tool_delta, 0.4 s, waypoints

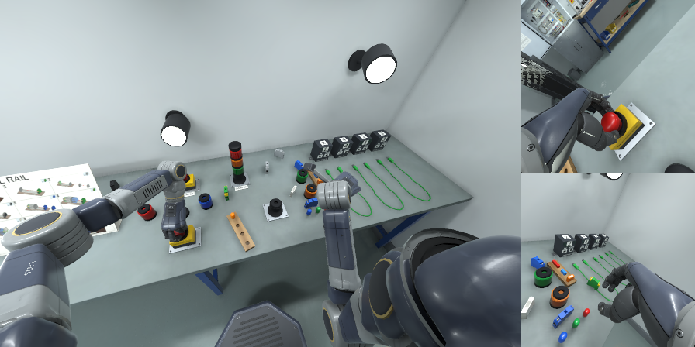R 272 506 393, 7 94 34, 78 -26 57, 28, tips 15 26 124, 24 68 125, 7 69 125, -10 40 66, -21 39 59. L -310 627 289, 0 100 0, 1 0 100, 33, tips 15 -22 124, 23 -70 125, 6 -71 126, -10 -43 56, -22 -42 51. Base. Camera 1518, 0 73 68, 100 0 0

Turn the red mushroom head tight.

R500500500500500500499t500500500i500500499m500499499r500500500l500500500 L499499499500500495503t500502500i500498500m500498500r500501500l501501501
